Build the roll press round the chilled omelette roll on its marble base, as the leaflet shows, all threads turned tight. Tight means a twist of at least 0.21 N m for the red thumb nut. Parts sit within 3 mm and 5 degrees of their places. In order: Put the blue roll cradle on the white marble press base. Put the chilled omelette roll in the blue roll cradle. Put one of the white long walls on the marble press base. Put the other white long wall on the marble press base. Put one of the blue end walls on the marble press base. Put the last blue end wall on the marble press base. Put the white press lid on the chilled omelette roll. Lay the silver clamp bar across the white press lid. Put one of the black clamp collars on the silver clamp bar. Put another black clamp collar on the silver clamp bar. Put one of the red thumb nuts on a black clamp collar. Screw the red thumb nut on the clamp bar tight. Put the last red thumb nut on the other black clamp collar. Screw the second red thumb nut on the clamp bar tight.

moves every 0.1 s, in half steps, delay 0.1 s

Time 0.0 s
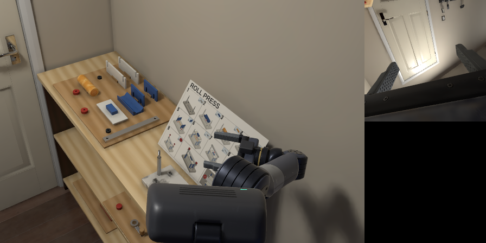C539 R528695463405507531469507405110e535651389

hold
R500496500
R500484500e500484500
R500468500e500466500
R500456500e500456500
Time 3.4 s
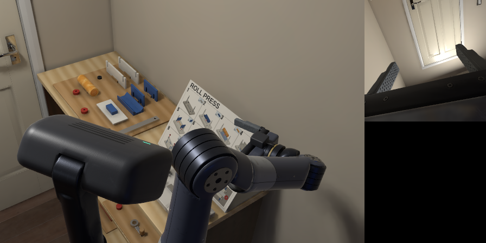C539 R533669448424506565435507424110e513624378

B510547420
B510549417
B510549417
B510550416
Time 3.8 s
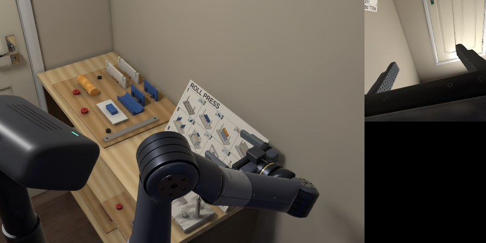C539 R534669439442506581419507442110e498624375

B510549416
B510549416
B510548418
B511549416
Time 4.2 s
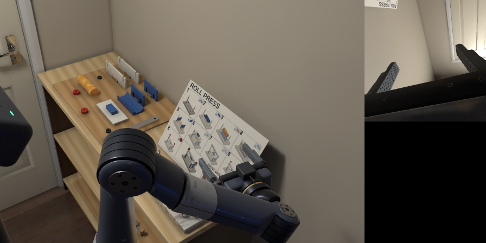C539 R532669429465506593407507464110e481624376

B510548419
B509547422
B509543427
B509542428
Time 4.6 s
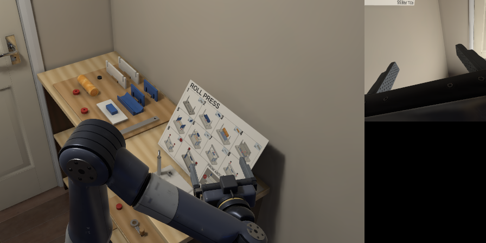C539 R527669420488506599401507488110e465624382

B508539434
B507536439
B506533443
B505530448
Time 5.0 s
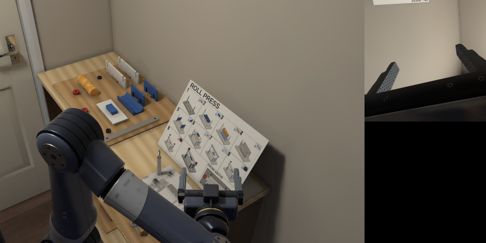C539 R523669415508507599401507507110e454624389

B505528453
B504524461
B503520467
B502516473
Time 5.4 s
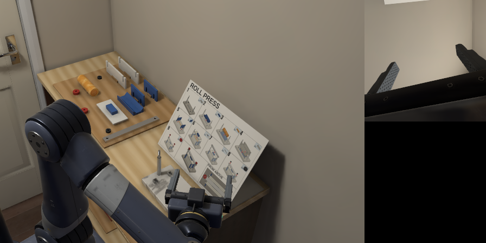C539 R519669411521507598402507521110e446624396

B502512480
B501507488
B500503494
B500504498
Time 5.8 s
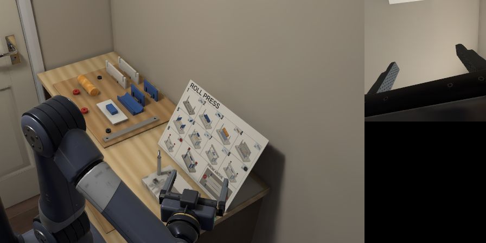C539 R517669410526507596404507526110e443624399

B500510500
B501519501
B501529501
B501537500
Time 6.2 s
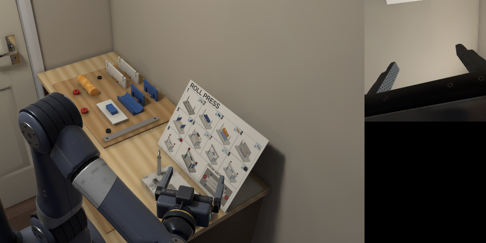C539 R514669414526506596404507526110e441624402

B501544500
B501550500
B501557500
B501562500
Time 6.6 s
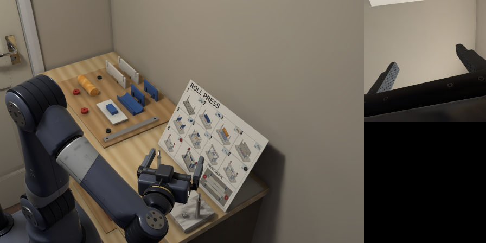C539 R502669430526506596404507526110e430624417

B501565500
B501567500
B501569500
B502571500
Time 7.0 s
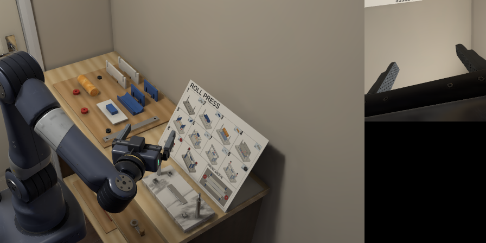C539 R485669453526506596404507526110e413624439

B502569501
B501568501
B501565500
B501561500
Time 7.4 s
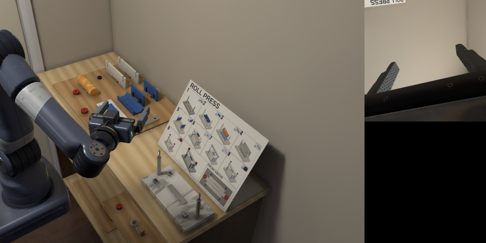C539 R467669477526507596404507526110e395624464

B501556500
B501550500
B501543500
B501534500
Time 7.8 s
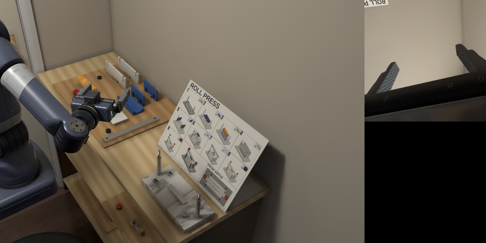C539 R452669497526507596404507526110e380624483

B501525500
B500517500
B500510500
hold
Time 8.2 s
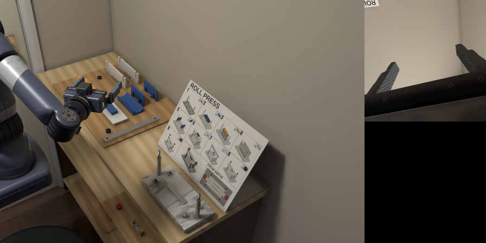C539 R446669505526507596404507526110e373624493

hold
hold
hold
hold
B505500500
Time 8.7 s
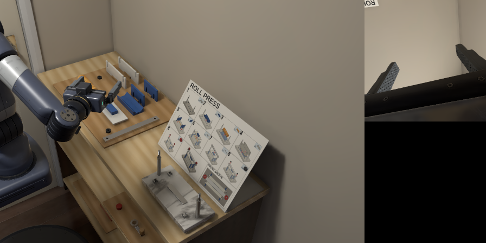C539 R447669505526507596404507526110e373624494

B516500500
B526500500
B527500501
B515500501
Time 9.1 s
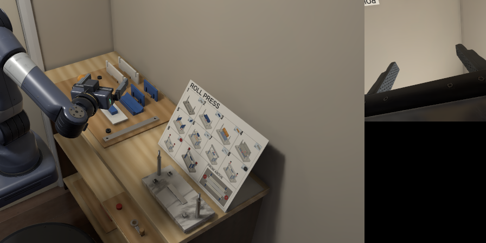C539 R453669510526507596404507526110e378624498

hold
hold
hold
hold
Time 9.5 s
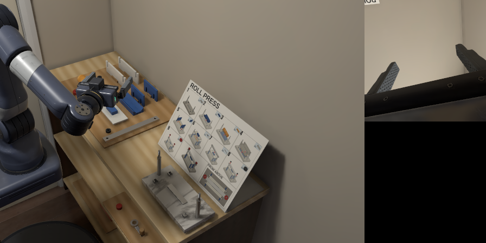C539 R454669511526506596404507526110e381624500

R501516520492496499465
R500536538483492497500
R503550554477490496500
R503562566471488497500
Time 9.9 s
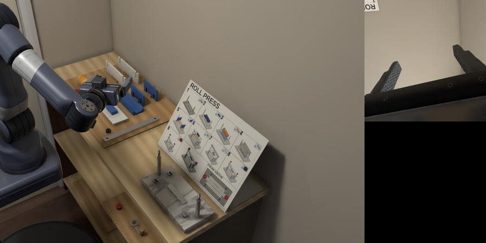C539 R455674517522514596403510521096e380624501

R502568573467486495500
R503570575464486494500
R505572576464486494500
R505572574465486496500
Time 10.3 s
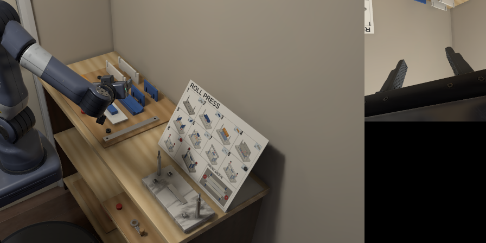C539 R456689533513537592402518507075e380624504

R505572574465486496500
R504572572464486494500
R504572572464486494500
R506572574464486494500
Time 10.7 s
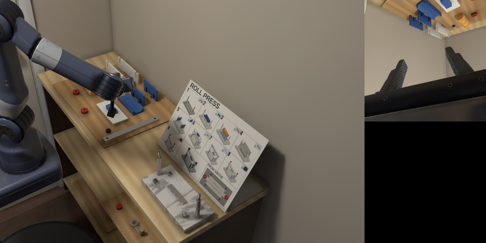C539 R457705549505559580403521491075e382624507

R506570572465486496500
R506568570467486495500
R508566570466486494500
R508568572464486494500
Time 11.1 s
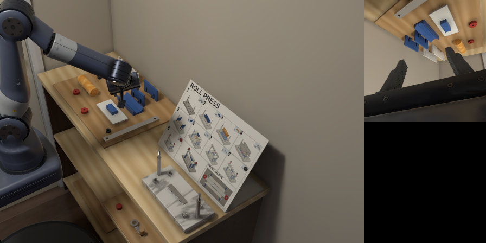C539 R458721565500578563405520475075e389625512

R508568572466486494500
R508568572466486494500
R508566570466486494500
R508566570467486495500
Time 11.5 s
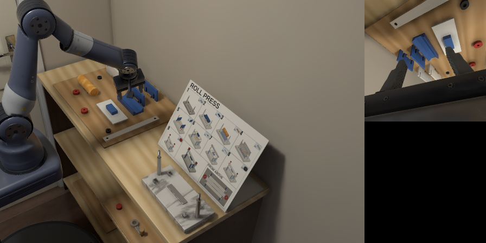C539 R460736581497592540410515460075e400630524

R507564568467486495500
R508566570466486494500
R508562570466486494500
R506556560471488495500
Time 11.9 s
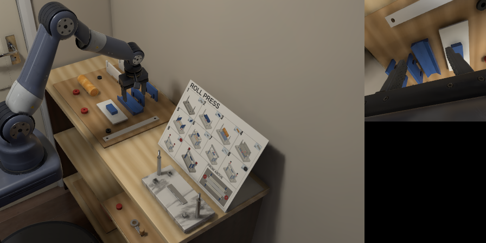C539 R461750597498599515415506447075e410639542

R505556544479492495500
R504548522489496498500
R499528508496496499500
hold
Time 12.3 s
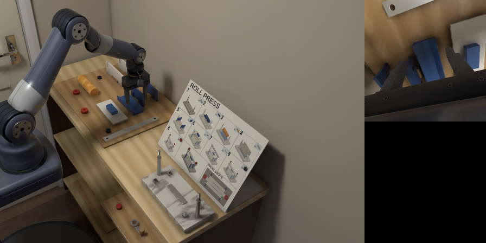C539 R462762605499600500418500442075e415651556

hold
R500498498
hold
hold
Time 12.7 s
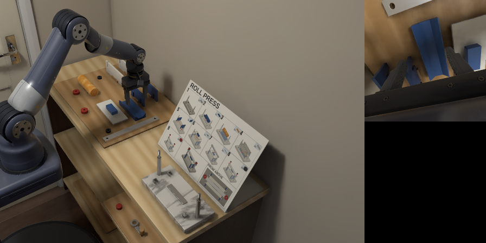C539 R462762605500600501419500441075e415651556

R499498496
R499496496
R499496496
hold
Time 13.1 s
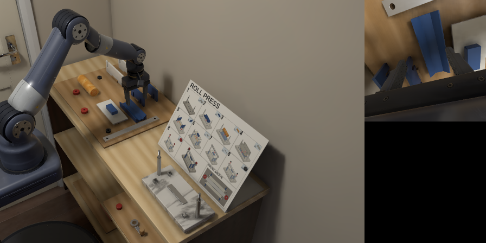C539 R462762605500600501419500442075e415651556

hold
R487488494500502500486
R476480490
R478492492
R485510494
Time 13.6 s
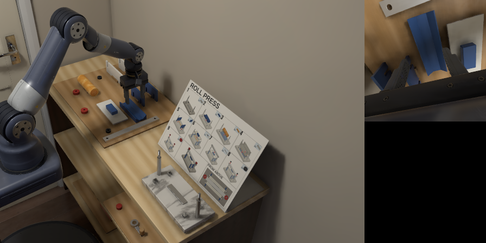C539 R460760604500600501418500442061e413649555

R491512495498502502500
hold
R500500498500500500500
hold
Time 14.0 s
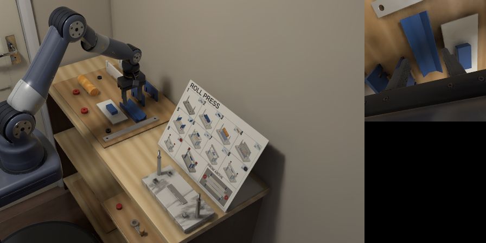C539 R458761603499600500418499443061e413649555

R500498498
R500500498
R500514498
R500530498
R498538498
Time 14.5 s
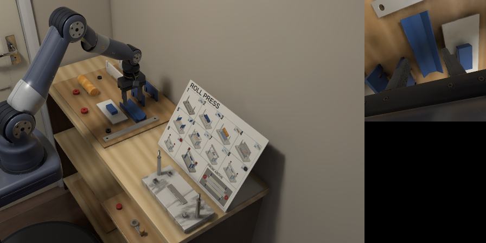C539 R458763604499600500418500443061e413650556

R500538498
R500536498
R500530498
R498522498
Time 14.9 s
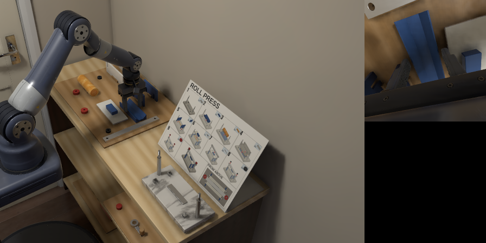C539 R458771604499600500418499443061e416654559

R500516498
hold
hold
R498498498502500500460
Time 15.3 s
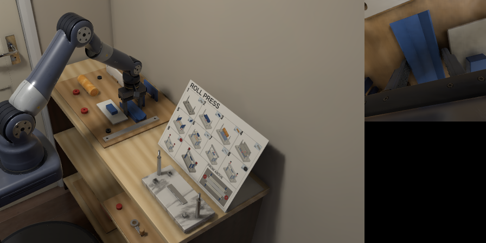C539 R458775603499600500418499443061e417656560

R498498498502500500460
R500498498500500500460
R500498498500500500460
R500498498500500500490
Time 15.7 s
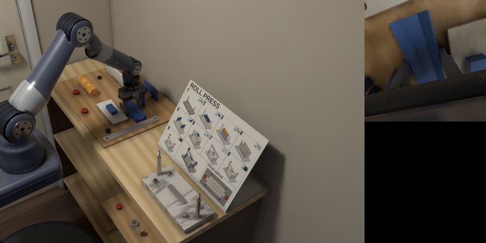C539 R458775604499600500418500443053e417656560

R500498498500500500490
R500498498500500500490
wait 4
R504480487
R508460474
R511450460
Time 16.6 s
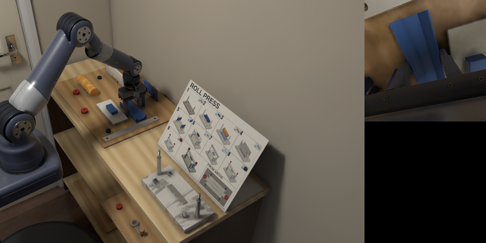C539 R458774603499600500418500443053e417655559

R517450446
R522448435
R524442427
R527438420
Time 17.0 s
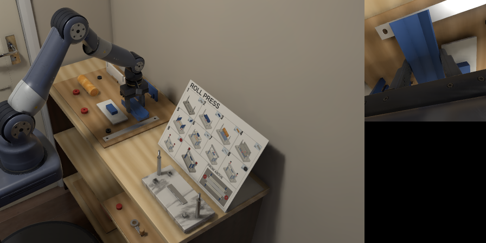C539 R462763592499600501418500443053e415647550

R527438420
R529438418
R528442416
R532448413
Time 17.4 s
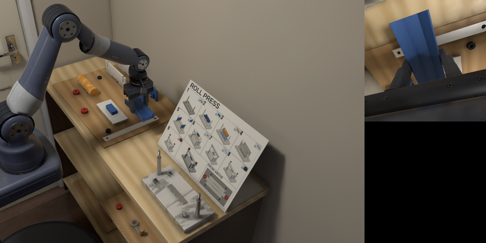C539 R468750575499600501418500443053e412639538

R534456411
R535462407
R535468405
R537476407
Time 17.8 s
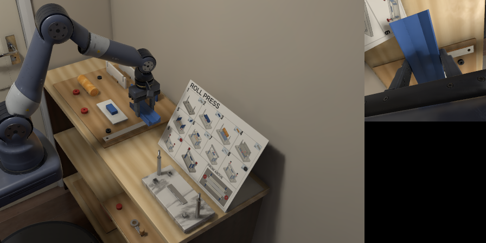C539 R475740556499600501418500443053e411635527

R539480406
R539486404
R537488405
R537490405
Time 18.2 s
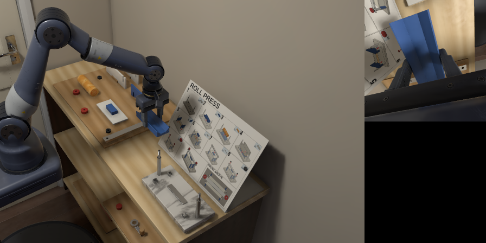C539 R484736535499600501418500443053e413635519

R540488402
R539490404
R538490402
R537494407
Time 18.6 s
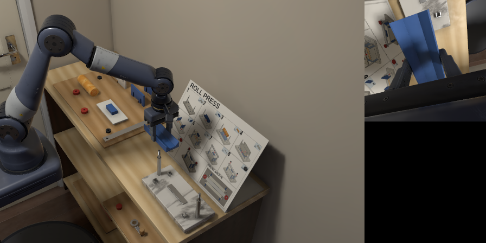C539 R493734514499600501418500443053e417637511

R539502408
R542522414
R542544426
R535566443
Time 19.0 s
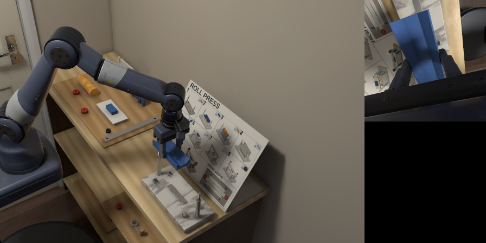C539 R502735494499600501418500443053e425642502

R526580461
R513578480
R503564493
R498534500
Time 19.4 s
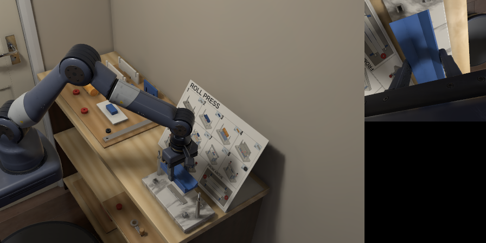C539 R508751485499600501418500443053e435652497

R498510500
hold
hold
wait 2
R496498503
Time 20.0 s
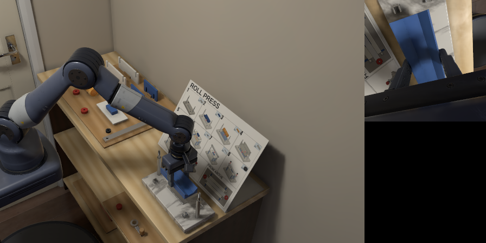C539 R508756484500600501418500443053e436653497

hold
hold
hold
R498512500
R500528500
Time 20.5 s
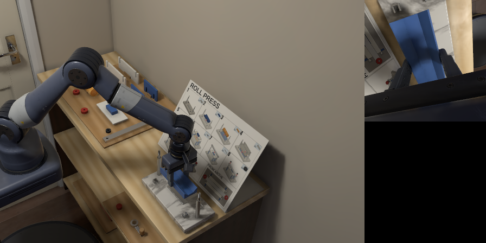C539 R507756485500600501418500443053e436653497

R500540500500500498500
R500540500
R498534500
R498524500
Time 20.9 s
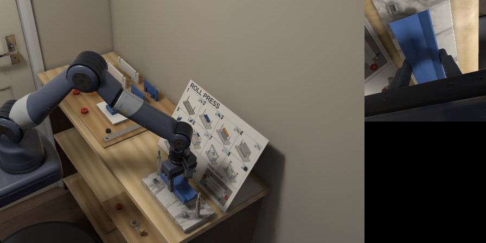C539 R508764485500600501418500443053e439656497

R498512500
hold
hold
hold
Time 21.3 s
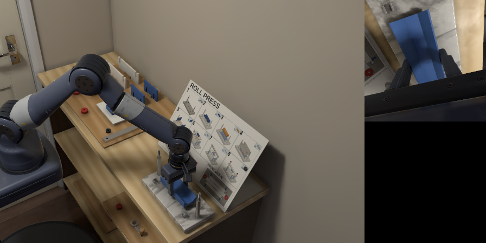C539 R508768485500600501418501443053e440658497

R498500500
R496504499
R496508499
R496508499
R496508499
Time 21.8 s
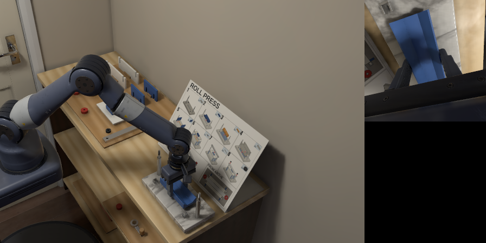C539 R507769485500600501418501443053e441659496

R498506498
R498504500
R498502500
R498502500
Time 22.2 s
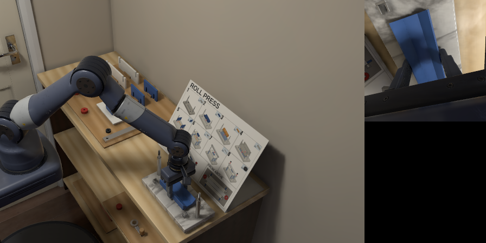C539 R507771484500600501418501443053e441659496

R498502500
R498504500
R498504500
hold
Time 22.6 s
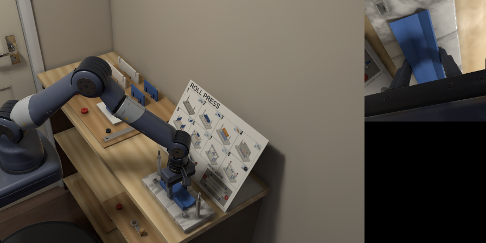C539 R507772484500600501418501443053e441660496

hold
hold
R498498500500500500510
hold
hold
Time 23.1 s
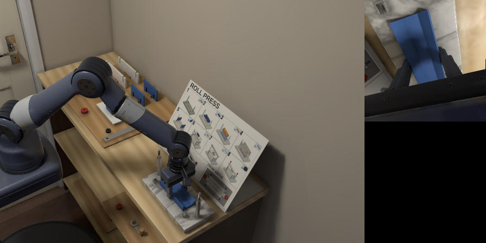C539 R507772484500600501418500443057e442660496

hold
R500494500
R500476500500496498500
R498454498498494498500
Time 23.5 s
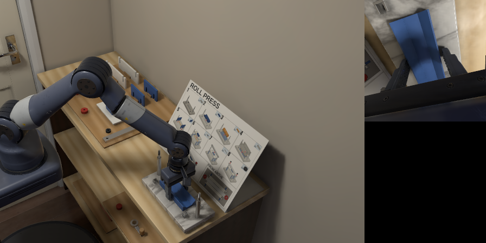C539 R507771484500600501418500443063e442660496

R496436501498492500500
R496430503500490500500
R491430510498486500500
R485432521498482498500
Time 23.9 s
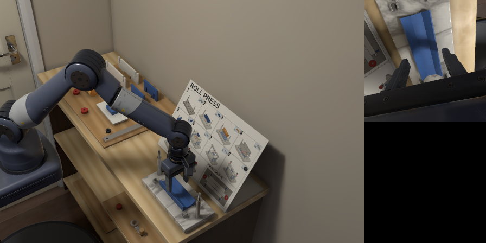C539 R507759485501600500422501438063e437654497

R473438541496474499500
R459442560494464499500
R448448574494456499500
R441452583494452499500
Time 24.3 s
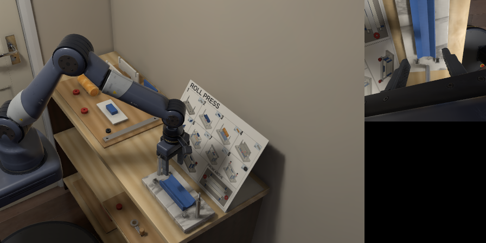C539 R501746493502600497436499424063e427644503

R438454588492450501500
R440458589492452501500
R438464592494450501500
R438472592494450501503
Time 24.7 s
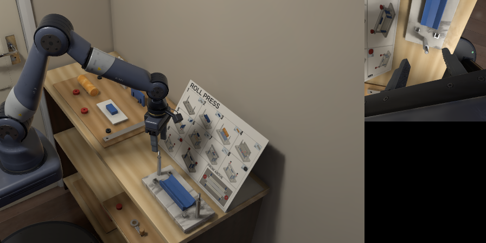C539 R489736512504600492467494406063e413634512

R438482592492450501500
R439490594490450504500
R437500594490450504500
R438510592491452506500
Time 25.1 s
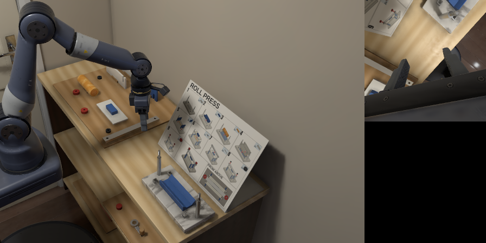C539 R475731532507599488506487401066e401629519

R437516594491452506500
R438518592491452506500
R438520592491452506500
R437522594491452506500
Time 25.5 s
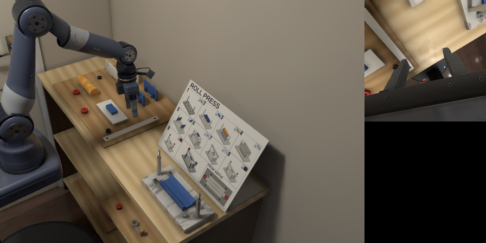C539 R462734553509598483541481411066e397629526

R437520594491452506500
R437520594491452506500
R438520592491452506500
R440520591489452506500
